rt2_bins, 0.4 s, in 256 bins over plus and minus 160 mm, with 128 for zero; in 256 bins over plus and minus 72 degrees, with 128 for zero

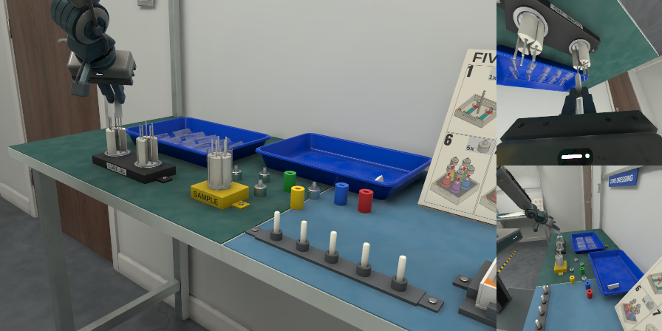R 482 220 152, 39 60 -70, -82 57 3, 11. Base. Camera 210 -678 304, 53 79 -31, 83 -55 2

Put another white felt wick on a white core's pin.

0 128 128 111 128 128 128 232 128 128 128
